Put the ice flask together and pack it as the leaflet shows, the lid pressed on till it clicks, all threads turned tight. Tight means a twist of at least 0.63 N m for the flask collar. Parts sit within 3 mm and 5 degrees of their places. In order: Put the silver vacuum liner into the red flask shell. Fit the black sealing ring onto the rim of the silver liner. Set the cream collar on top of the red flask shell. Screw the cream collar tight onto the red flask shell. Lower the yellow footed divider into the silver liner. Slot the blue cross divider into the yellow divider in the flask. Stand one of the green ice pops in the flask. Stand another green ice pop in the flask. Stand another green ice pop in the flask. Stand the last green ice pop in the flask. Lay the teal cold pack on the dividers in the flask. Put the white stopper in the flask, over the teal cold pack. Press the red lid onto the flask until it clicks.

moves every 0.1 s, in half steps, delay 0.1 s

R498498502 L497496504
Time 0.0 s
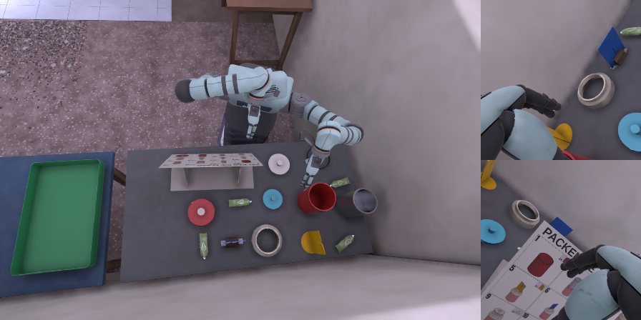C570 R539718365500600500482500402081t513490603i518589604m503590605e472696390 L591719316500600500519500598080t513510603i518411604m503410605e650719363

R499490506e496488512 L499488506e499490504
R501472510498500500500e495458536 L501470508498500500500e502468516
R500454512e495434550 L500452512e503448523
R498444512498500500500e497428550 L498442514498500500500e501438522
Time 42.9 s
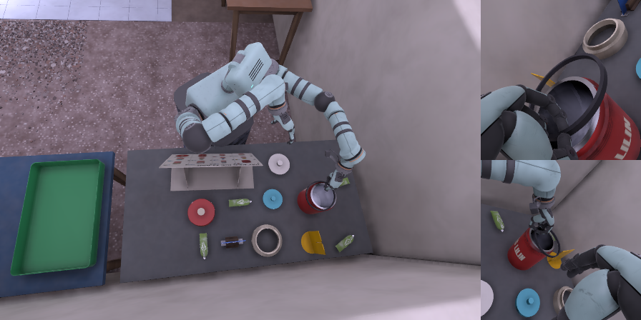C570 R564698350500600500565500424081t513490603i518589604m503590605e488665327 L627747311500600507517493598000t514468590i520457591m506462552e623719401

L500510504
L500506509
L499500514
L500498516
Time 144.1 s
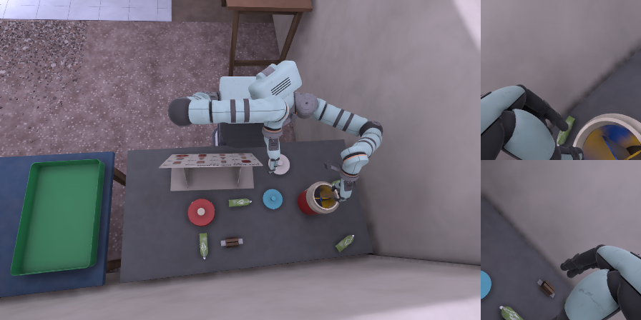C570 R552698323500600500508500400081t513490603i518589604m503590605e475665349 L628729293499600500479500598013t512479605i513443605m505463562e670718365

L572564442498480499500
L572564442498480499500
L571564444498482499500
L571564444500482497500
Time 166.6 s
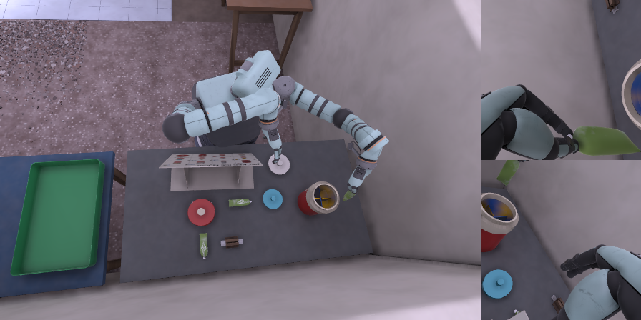C570 R553698332500600500538500407081t513490603i518589604m503590605e472665335 L633709295542583463566500575000t513469605i513454606m506463553e641721379

L484524491
L493514497
hold
L497496502
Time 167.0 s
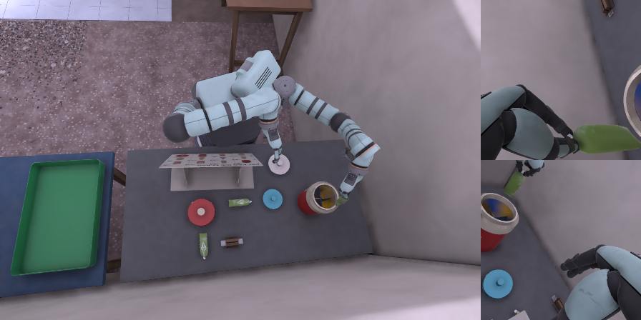C570 R553698333500600500538500407081t513490603i518589604m503590605e472665335 L630714292541582461568501573000t513469605i513454606m506463553e641723379

L497496502499500498500
hold
hold
L498498504504500507500
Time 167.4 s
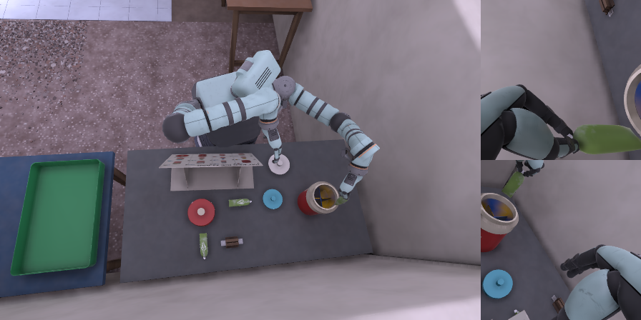C570 R553698333500600500538500407081t513490603i518589604m503590605e472665335 L630714292542582460569500573000t513469605i513454606m506463553e641723379

L498502504508500512500
L498504501511498517500
L500504500513498523500
L500506500516498528500
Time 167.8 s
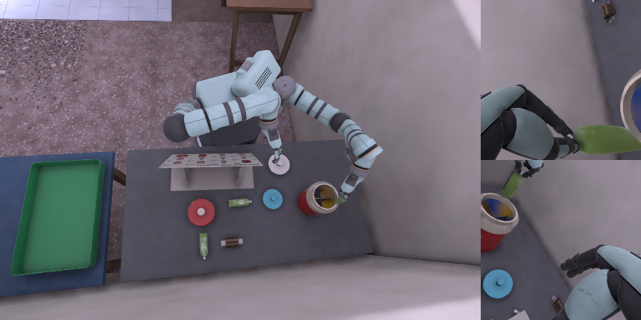C570 R553698333500600500538500407081t513490603i518589604m503590605e472665335 L630716292533588467568503573000t513469605i513454606m506463553e640722377

L501508502516500528500
L501516502514500522500
L499528503510500515500
L497546502506500508500
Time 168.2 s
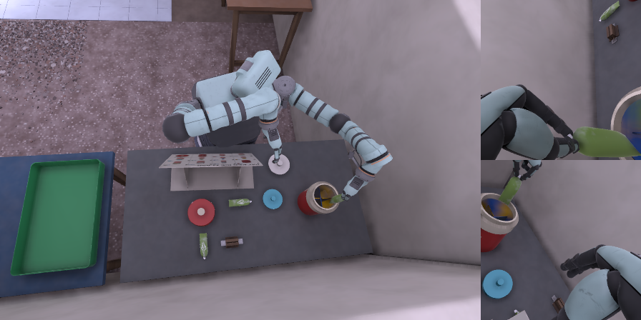C570 R553698333500600500538500407081t513490603i518589604m503590605e472665335 L630720292515596477567507574000t513469605i513454606m506463553e639722376

L498560501
L498564501
L497566502
L497568502
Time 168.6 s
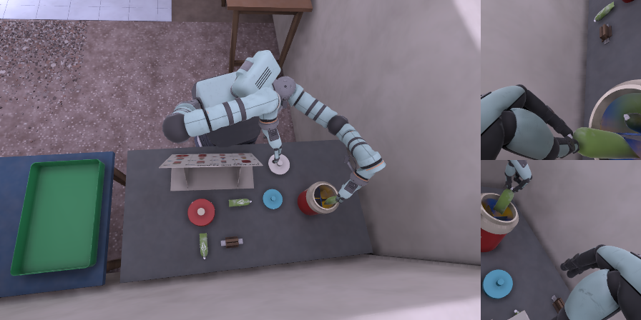C570 R553698333500600500538500407081t513490603i518589604m503590605e472665335 L630734292513597479566507574000t513469605i513454606m506463553e641732379

L497566502
L497566502
L497564502
L497556502
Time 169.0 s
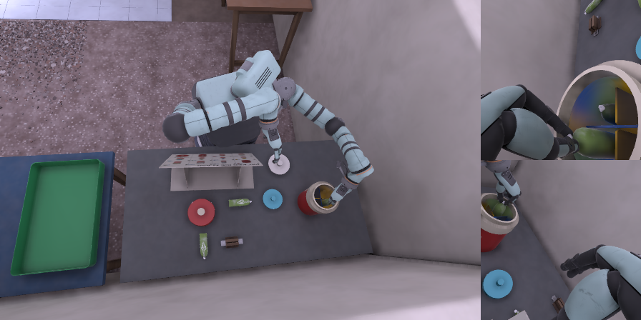C570 R553698333500600500538500407081t513490603i518589604m503590605e472665335 L630750292513597479566507574000t513469605i513454606m506463553e643742382

L498546501
L498534501
L497524502
L498512501498500497500
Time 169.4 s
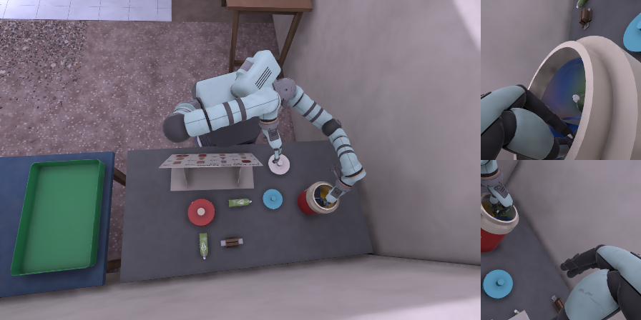C570 R553698333500600500538500407081t513490603i518589604m503590605e472665335 L630759292513597479566507574000t513469605i513454606m506463553e642747384

L502502499494500494500
L502500499493500493500
L503500498494500492500
L503500498496500493500
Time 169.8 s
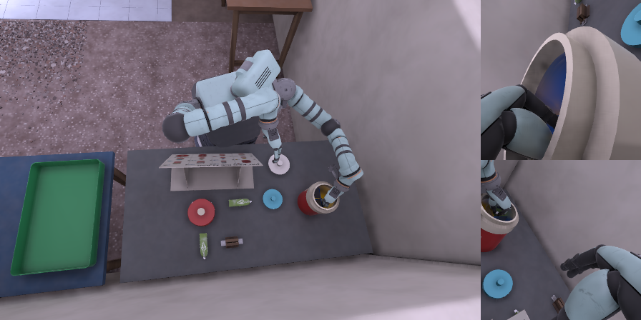C570 R553698333500600500538500407081t513490603i518589604m503590605e472665335 L631761292517595475567508574000t512469605i513454606m506463553e643749385

L502500496494500494500
hold
Lt504486495m500499499
hold
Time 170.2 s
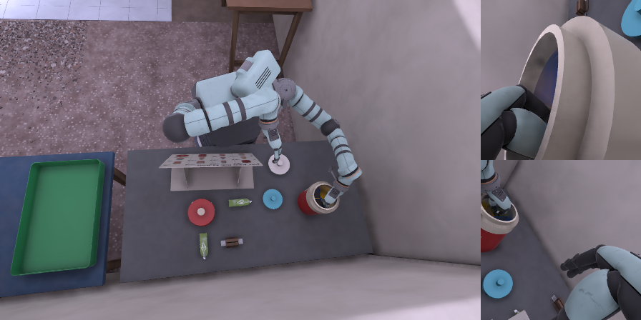C570 R553698333500600500538500407081t513490603i518589604m503590605e472665335 L631761291520594472567508574000t512469605i513454606m506462553e643750386

hold
Lt501493498i501507498
Lt499500500i500501500m500501501
Lt500501500i500499500
Lt500502500i500499500
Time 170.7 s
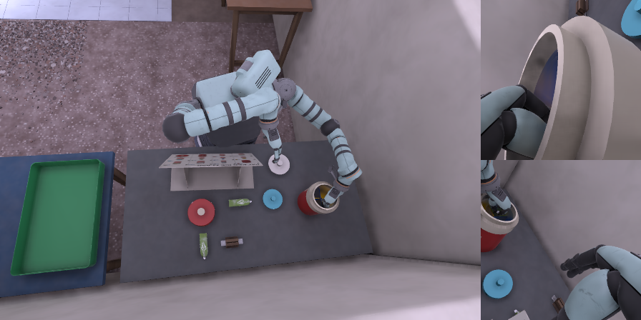C570 R553698333500600500538500407081t513490603i518589604m503590605e472665335 L632761291520594472567508574000t511469605i513452606m506462553e643750386

Lt501502500i500498499
Lt501503500i500498500
Lt501505500i499495499m500500502
Lt501503500i500497500m500500504
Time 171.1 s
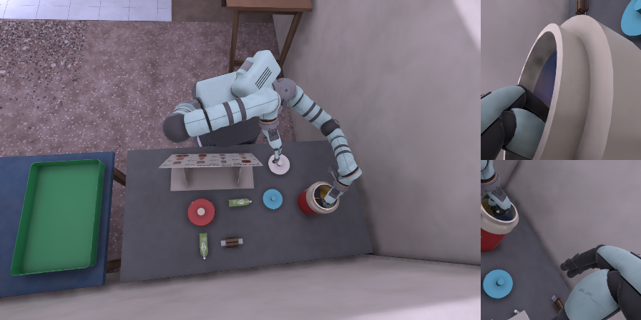C570 R553698333500600500538500407081t513490603i518589604m503590605e472665335 L632762291520594472567508574004t512473605i513450606m506463554e643750386

Lt501501499m500500503
Lm500500506
L499486503t501499500
L499468503m499500505
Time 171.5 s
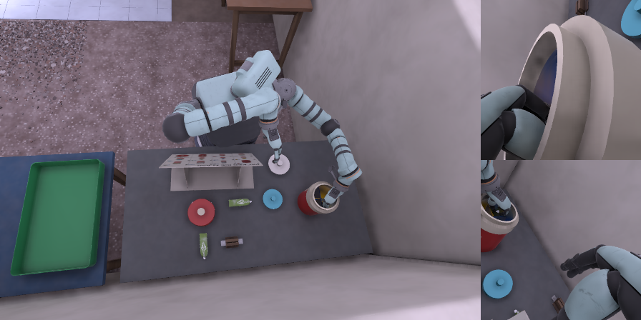C570 R553698333500600500538500407081t513490603i518589604m503590605e472665335 L632761291520594472567508574005t513473604i513448606m506464559e643749386

L497446499m499500503
L496430501m499500504
L497420502m500500502
L498414501m500500501
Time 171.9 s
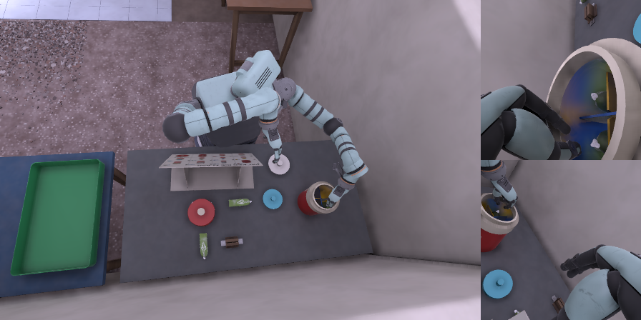C570 R553698333500600500538500407081t513490603i518589604m503590605e472665335 L632747291520594472567508574005t513473605i513448606m505464564e643741383

L497422502m500500499
L497442502m500500499
L498464501
L498484501
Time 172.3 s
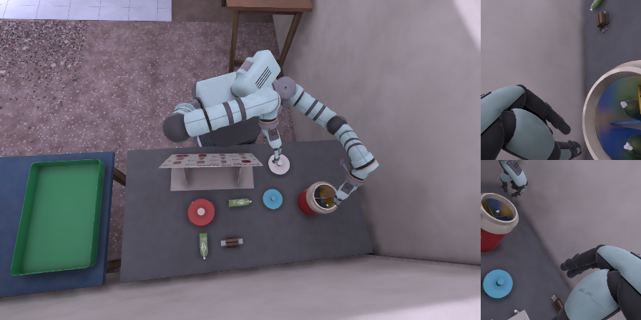C570 R553698333500600500538500407081t513490603i518589604m503590605e472665335 L632734291520594472567508574005t513473605i513448606m505464563e642733380

hold
hold
hold
R477502494497500499500 L476496504504496499500t500502500i500499500
R453506483493500497500 L451496506511490502500e488496482
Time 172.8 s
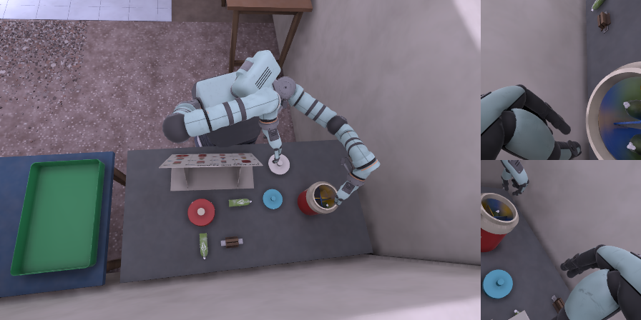C570 R553698332500600499538500407081t513490603i518589604m503590605e470665334 L631734291520594473567507574005t513473605i513448606m505464563e642732380

R428512471492500496500 L425496507517486503500
R412516463492500496500 L405494506521482505500
R399520457489500495500 L390494509526476509500
R389522454487500494500 L382496511529474512500
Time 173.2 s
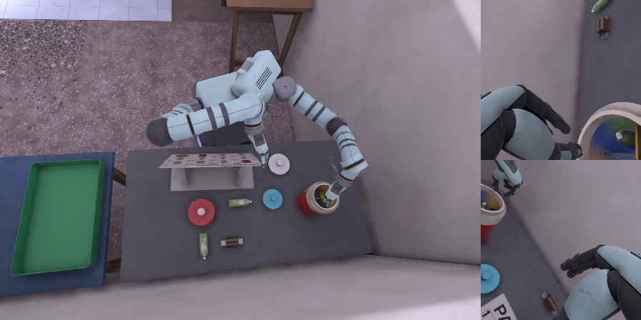C570 R536702325503600493538492408081t513490603i518589604m503590605e450672332 L614734293519597488557499582007t513475605i513447606m505464563e637727374

R387524453486500497500 L381496513528472513500
R387522453486500497500 L378496512526472514500
R387522453488500496500 L381496513527472515500
R388524452488502496500 L384498513526470517500
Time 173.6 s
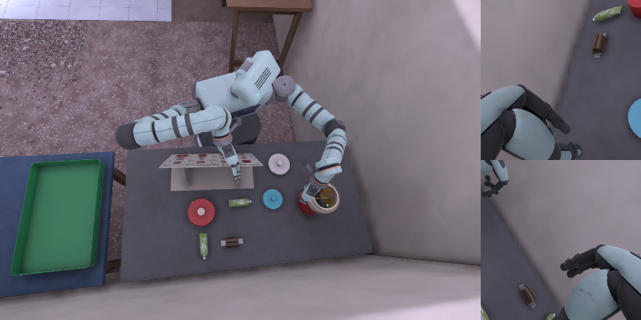C570 R511708314507598483538481409081t513490603i518589604m503590605e423688337 L587734296510599513539484591007t513475605i513447606m505464563e627718365

R389524454487502494500 L390506511524468518500
R393522456487500494500 L400518512523468520500
R404518461488500496500 L414542512522468522500
R420514467489502498500e458564559 L432564510522466522500
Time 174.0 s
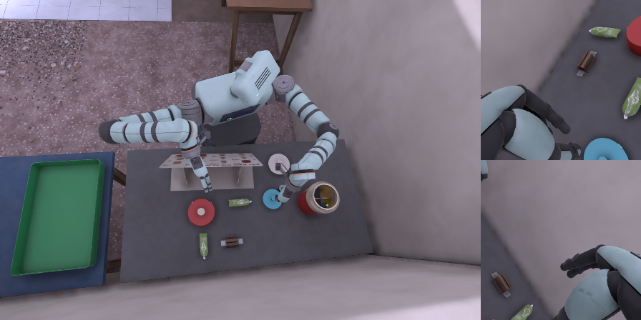C570 R487713303512596473537471412081t513490603i518589604m503590605e404707353 L562738299491594532519470594007t513475605i513447606m505464563e617715358

R443510476493502500500 L452586508520464523500
R463506484496500501500 L463602506519466521500e496572491
R481502493497500499500 L470596506516470520500
L476580507512474518500
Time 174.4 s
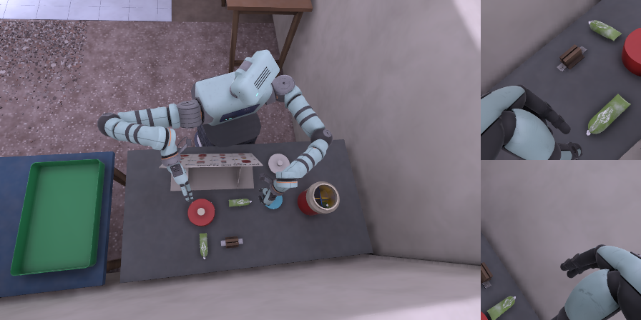C570 R475716297513594469536466413081t513490603i518589604m503590605e400715360 L550758300467585541501457590007t513475605i513447606m505464563e616728356

L481558508508480512500
L489538505506486508500
L495518503
L499504503
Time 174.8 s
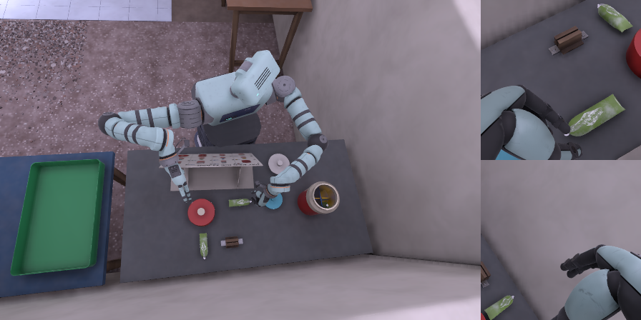C570 R475716297513594468536466413081t513490603i518589604m503590605e400715360 L546770301455579541492451587007t513475605i513447606m505464563e616735357

hold
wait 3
R502494503 L502496503
R502492506 L505496504
hold
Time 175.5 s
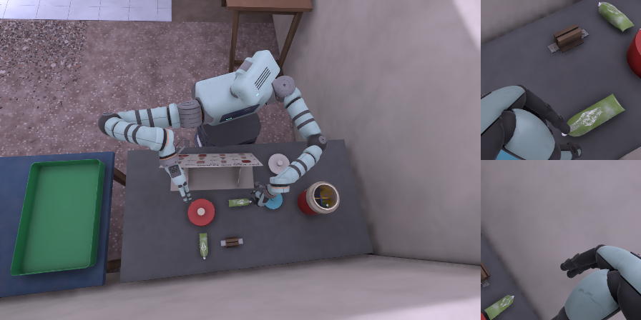C570 R475716297513594468536466413081t513490603i518589604m503590605e400715360 L546770301455579541493451587007t513475605i513447606m505464563e616735357

hold
hold
L503516498500498500500
L503534491
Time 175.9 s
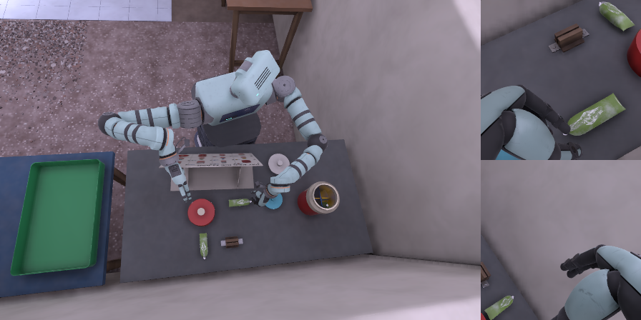C570 R475716297513594468536466413081t513490603i518589604m503590605e400715360 L547772300455579540492451587007t513475605i513447606m505464563e616736357

L503548486
L503558486498498501500
L503552491
R502496503 L502542496
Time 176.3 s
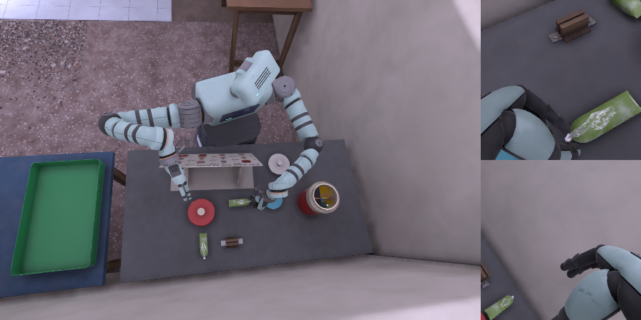C570 R475716297513594468536466413081t513490603i518589604m503590605e400715360 L547784297454579540492451587007t513475605i513447606m505464563e614743357

L502534499
L501526502
L501514502
hold
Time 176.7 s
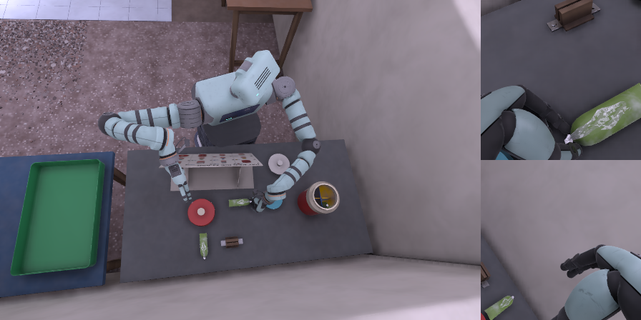C570 R475716297513594468536466413081t513490603i518589604m503590605e400715360 L547790296454579540491452587006t513475605i514449605m505464563e614747358

Li499497500
Lt500496500i500502500
Lt500494500i500504500
hold
Lt500494500i500505500
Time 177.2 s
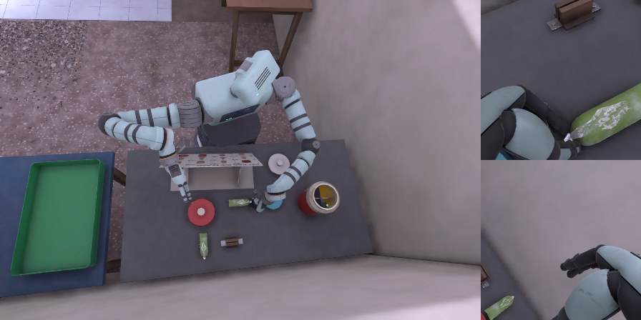C570 R475716297513594468536466413081t513490603i518589604m503590605e400715360 L547790296454579539491452587001t513471605i514451606m505464563e614747358

Lt500496499i500503499m500500499
Lt501493497i501507497m500500498
Lt501489495i502510495m500500497
hold
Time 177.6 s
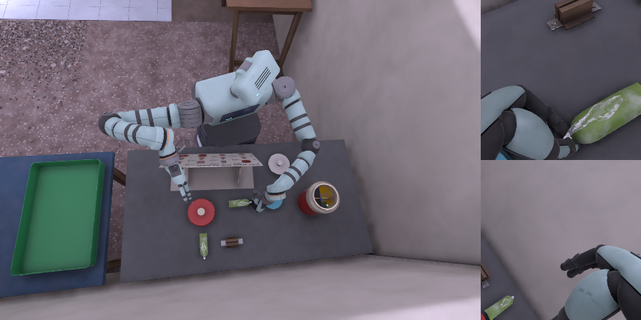C570 R475716297513594468536466413081t513490603i518589604m503590605e400715360 L547790296454579539491452587000t513469604i514453605m505463561e614747358

Li502510496m500500497
hold
Lt501490497m500500497
hold
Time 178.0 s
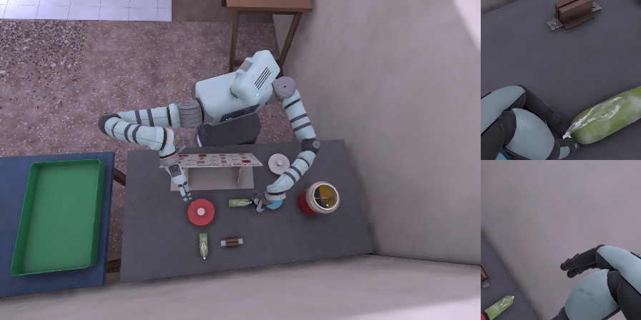C570 R475716297513594468536466413081t513490603i518589604m503590605e400715360 L547790296454579539491452587000t513469604i514453605m505463558e614747358

hold
L499476503496502498500m500500497
L501452504494502494500
L501434504492504491500
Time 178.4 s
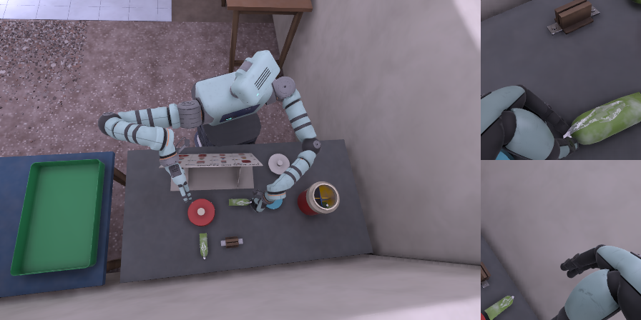C570 R475716297513594468536466413081t513490603i518589604m503590605e400715360 L547785296456581538491454588000t513469604i514453605m505463555e614744357

L501422504488506489500m500500498
L499416503487506487500
L499414503486504486500
L501414504486504486500m500499499
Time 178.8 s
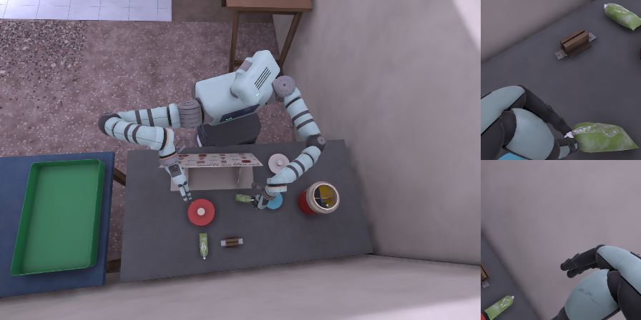C570 R475716297513594468536466413081t513490603i518589604m503590605e400715360 L547768296466589531490464593000t513469604i514453605m505463553e615731356

L503412505488502486500
L511406505492498484500
L518398505494492480500
L523392506494488477500e475418502
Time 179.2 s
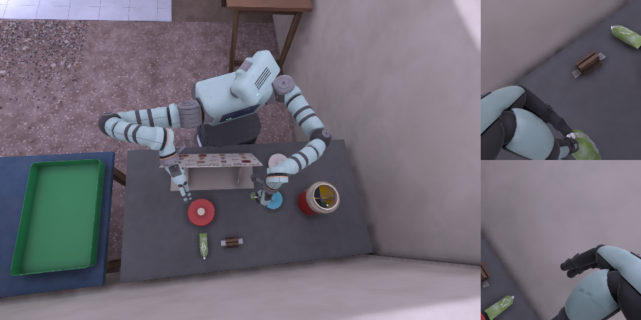C570 R475716297513594468536466413081t513490603i518589604m503590605e400715360 L549751296475594524486472595000t512469604i514453605m505462553e614720356

L523386506496488476500
L525386505499488477500
L528390505499486477500
L535400505499484474500
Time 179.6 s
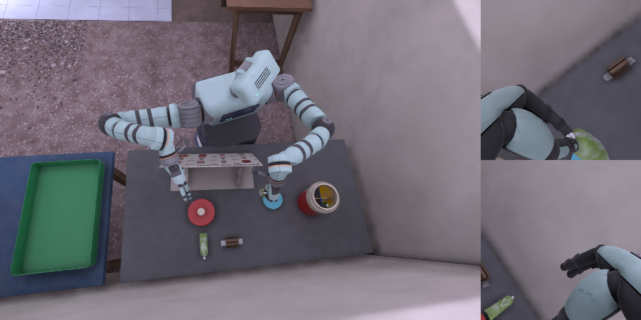C570 R475716297513594468536466413081t513490603i518589604m503590605e400715360 L556724297492598520471478593000t512469604i514453605m505462553e606696359

L546414508499484474500
L562434509500486476500
L576452509502486474500
L590472509502484474500
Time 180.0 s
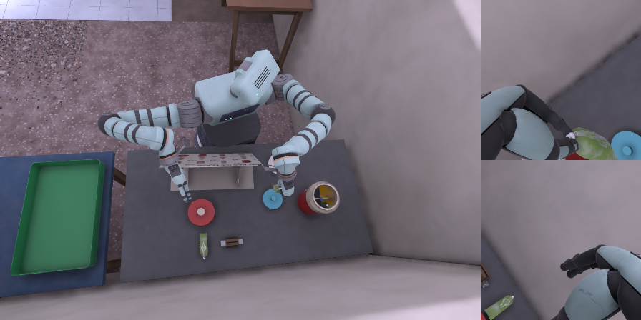C570 R475716297513594468536466413081t513490603i518589604m503590605e400715360 L569709298509597521456485589000t512469604i514453605m505462553e602685364

L603488510505484475500
L609496511505484475500e531504510
L610498510505482475500e530508509
L610500510508482476500t503490497i501510497e527510508
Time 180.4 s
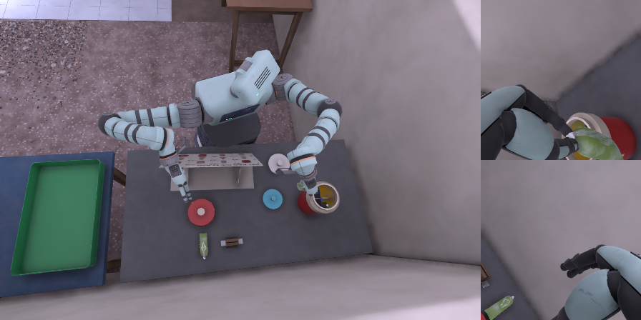C570 R475716297513594468536466413081t513490603i518589604m503590605e400715360 L593708300523593527443491582000t512469604i514453605m505462553e609684368

L610500510509482474500e525514505
L610500510509482474500e523518502
L608502510509482477500e518514502
L592512508507486481500e519514504
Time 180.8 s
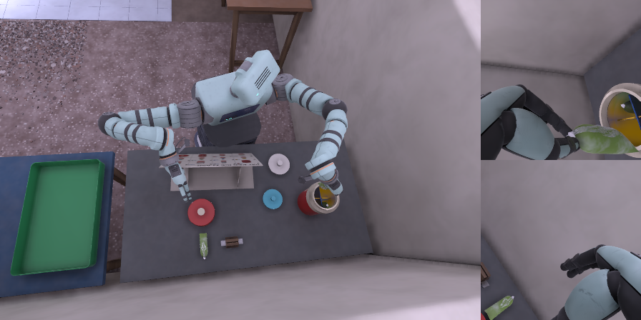C570 R475716297513594468536466413081t513490603i518589604m503590605e400715360 L618708302535586537431497572000t514469604i514453605m505462553e615686370

L570520508506490487500e519518499
L546526508504494492500e518522498
L527526504501498494500
L511516502
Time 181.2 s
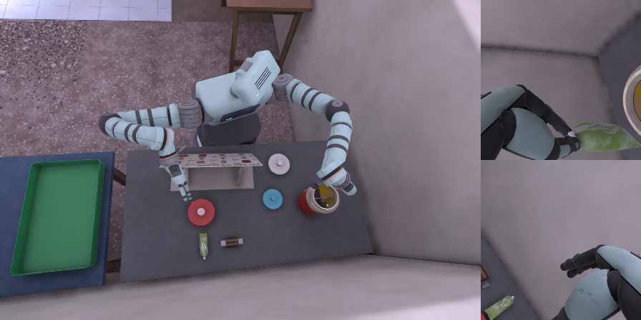C570 R475716297513594468536466413081t513490603i518589604m503590605e400715360 L630713303539582542427500568000t515469604i514453605m505462553e619689371

hold
Lt500490497
L501496504
hold
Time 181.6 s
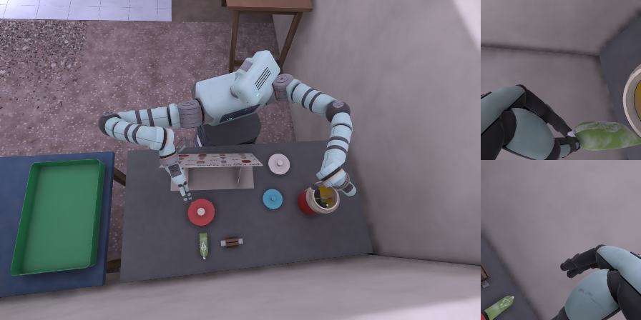C570 R475716297513594468536466413081t513490603i518589604m503590605e400715360 L630714303539582542427500568000t514469604i514453605m505462553e620690371

hold
hold
L499498506
hold
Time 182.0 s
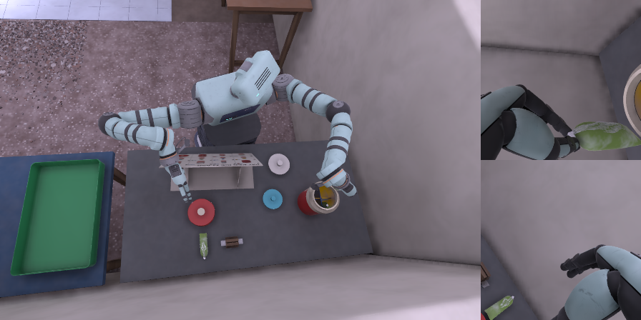C570 R475716297513594468536466413081t513490603i518589604m503590605e400715360 L630714303539582542427500568000t514469604i514453605m505462553e620690371

hold
hold
L502500503495500503500t499490497
L501502504488498508500
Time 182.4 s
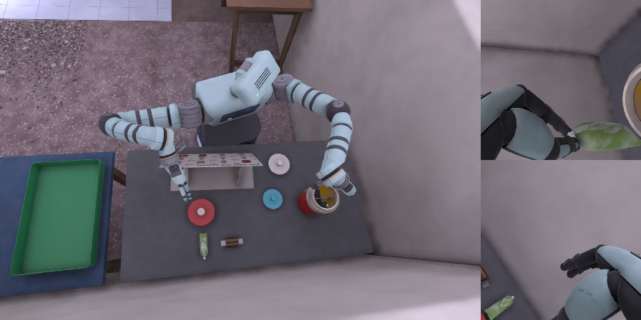C570 R475716297513594468536466413081t513490603i518589604m503590605e400715360 L630715303539583540427501568000t514469604i514453605m505462553e620690371

L503504508483498514500
L504506509478500517500
L504508509473500518500
L504510509472498519500
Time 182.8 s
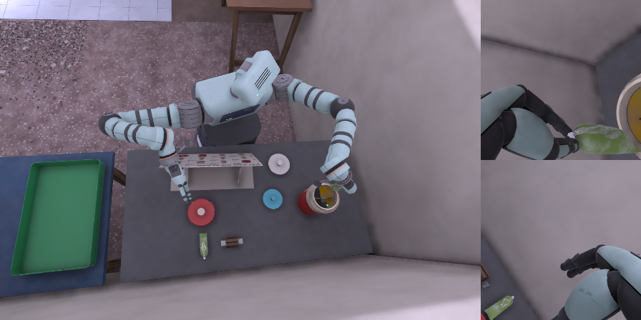C570 R475716297513594468536466413081t513490603i518589604m503590605e400715360 L630717303528592526426503568000t513469605i514453605m505462553e627691377

L504516507477498516500
L503526505482500512500
L501544504
L501560504497500502500
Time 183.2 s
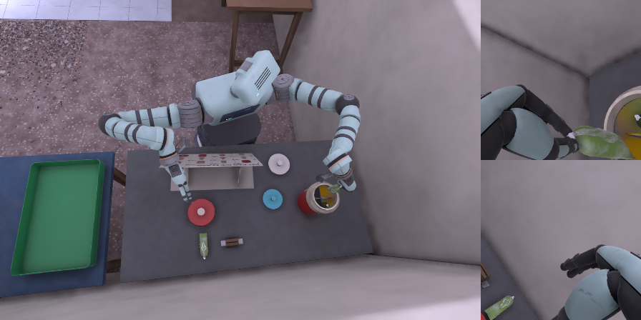C570 R475716297513594468536466413081t513490603i518589604m503590605e400715360 L630724304520597513426506567000t512469605i514453605m505462553e634695382

L499568503
L499568503
L499568503
L501568504
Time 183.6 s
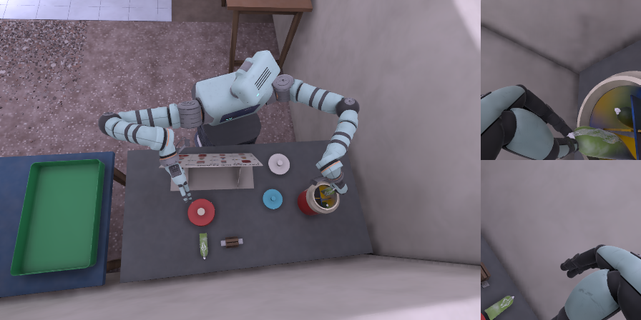C570 R475716297513594468536466413081t513490603i518589604m503590605e400715360 L630740304519597513426506567000t512469605i514453605m505462553e637701382

L502568503
L501566502
L499558503t502490496i502511495
L499546503
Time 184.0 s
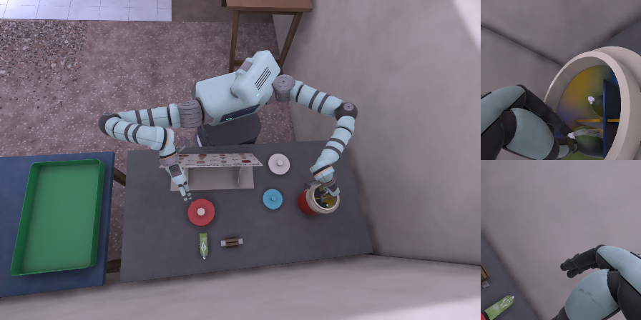C570 R475716297513594468536466413081t513490603i518589604m503590605e400715360 L630755304519597513426506567000t512469605i514453605m505462553e639708381

L499536503
L499526503
L501512504502500499500
L503502505505500497500
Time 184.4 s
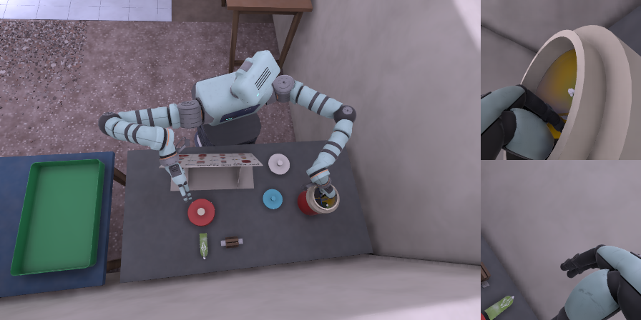C570 R475716297513594468536466413081t513490603i518589604m503590605e400715360 L630761304520597513426506567000t513469604i514454605m505462553e640711380

L503500505507500496500
L503500505507500496500
L503500505506500494500
L503500508506500494500t503490497i501510497
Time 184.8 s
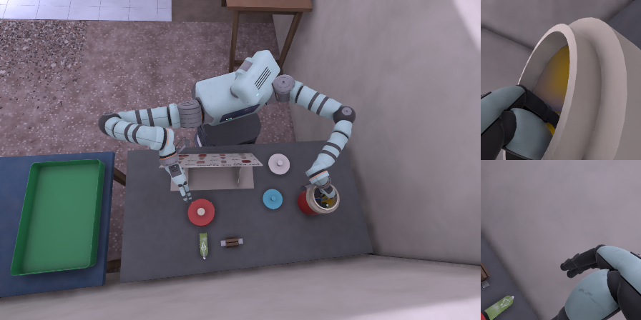C570 R475716297513594468536466413081t513490603i518589604m503590605e400715360 L631762304524596518426506567000t512469604i514454605m505462553e639711379

L503498508507500496500
L504498507507500496500
hold
hold
